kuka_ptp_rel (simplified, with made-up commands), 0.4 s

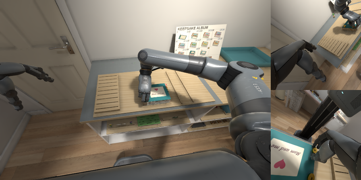R joints 65 53 -65 101 117 -95 -104, 453 -116 80, 0 3 -100, -96 27 1, 28, tips 16 24 123, 26 69 124, 6 69 125, -13 40 66. L joints 67 146 -64 136 -48 46 164, 373 294 307, 0 1 -100, -94 34 0, 96, tips 17 13 122, 29 -106 123, 6 -107 125, -18 -107 121. Torso joints 675. Base. Head -8 52. Camera 125 -10 573, 61 -9 -79, -14 -99 0

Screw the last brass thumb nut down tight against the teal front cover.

R: PTP_REL {A1 8.31, A2 -4.32, A3 -10.03, A4 -1.06, A5 -2.11, A6 -5.84, A7 -19.59}
L: PTP_REL {A1 -0.11, A2 -0.06, A3 0.16, A4 0.09, A5 -0.11, A6 -0.09, A7 0.21}
